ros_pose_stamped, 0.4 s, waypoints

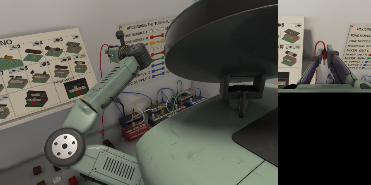R 797 -51 494, 99 0 -10, 0 -100 2, 13. Base. Camera -19 294 706, 78 -45 -43, -53 -84 -8
pose: {position: {x: 0.7969, y: -0.0506, z: 0.4937}, orientation: {x: 0.742, y: 0.006, z: 0.671, w: 0.008}}
gripper: {position: 0.0128}
base: {forward: 0.0000, left: 0.0000, turn_left: 0.000}

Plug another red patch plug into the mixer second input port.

pose: {position: {x: 0.7131, y: -0.0765, z: 0.5147}, orientation: {x: 0.743, y: 0.004, z: 0.669, w: 0.005}}
gripper: {position: 0.0070}
